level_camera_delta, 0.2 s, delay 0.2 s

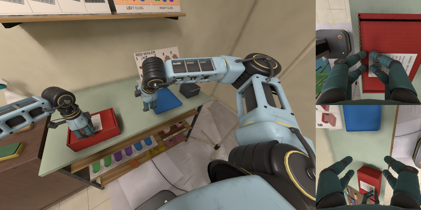R -58 339 380, -22 87 44, 40 49 -77, 69, tips 19 -43 131, 19 43 131, -19 43 131, -19 -43 131. L -331 456 273, -1 100 1, -46 -1 89, 7, tips 19 11 131, 19 -12 131, -19 -12 131, -19 11 130. Base. Head -29 45. Camera 548, 1 70 72, 100 -1 0

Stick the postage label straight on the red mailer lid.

R499500501t500500500i500501500m500500500r500500500 L477455487499500499502t500502501i500500500m500500500r500502501 B500500500 E501500
